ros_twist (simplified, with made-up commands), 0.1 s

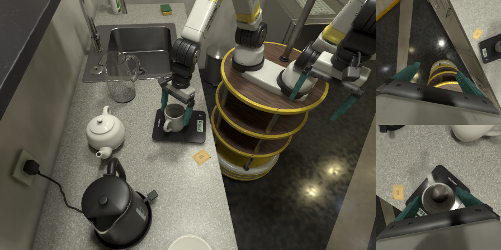R 649 -156 89, 24 0 -97, 0 -100 0, 103. L 489 241 303, 0 0 -100, 0 -100 0, 110. Camera 1047 211 757, -47 -36 -81, -63 78 3

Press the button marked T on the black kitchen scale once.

right_twist: {linear: {x: -0.002, y: -0.001, z: 0.133}, angular: {x: -0.02, y: 0.17, z: 0.00}}
right_gripper: {position: 0.103}
left_twist: {linear: {x: 0.000, y: 0.000, z: 0.000}, angular: {x: 0.00, y: 0.00, z: 0.00}}
left_gripper: {position: 0.110}
